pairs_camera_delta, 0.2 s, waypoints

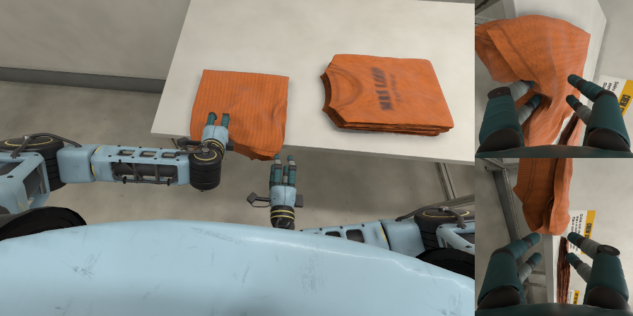R 126 19 624, 9 -84 54, 2 -54 -84, 39, tips 18 -28 131, 19 28 131, -19 28 130, -19 -28 131. L -49 -89 634, 8 -50 86, 6 -86 -51, 40, tips 19 28 131, 19 -28 131, -19 -28 131, -19 28 131. Base. Head 6 66. Camera 1392, 0 -41 -91

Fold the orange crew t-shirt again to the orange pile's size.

R: position x=-10 y=-7 z=+2 rotation rx=-3.1 ry=-0.4 rz=+0.2 grip=+1 thumb thumb_x=+0 thumb_y=+0 thumb_z=+0 index index_x=+0 index_y=+0 index_z=+0 middle middle_x=+0 middle_y=+0 middle_z=+0 ring ring_x=+0 ring_y=+0 ring_z=+0 | L: position x=-15 y=-2 z=+2 rotation rx=-6.0 ry=-0.5 rz=+0.2 grip=+1 thumb thumb_x=+0 thumb_y=+1 thumb_z=+0 index index_x=+0 index_y=+0 index_z=+0 middle middle_x=+0 middle_y=+0 middle_z=+0 ring ring_x=+0 ring_y=+0 ring_z=+0 | base forward=+0 left=+0 turn_left=+0.0 | head pan=+0.0 tilt=-0.1
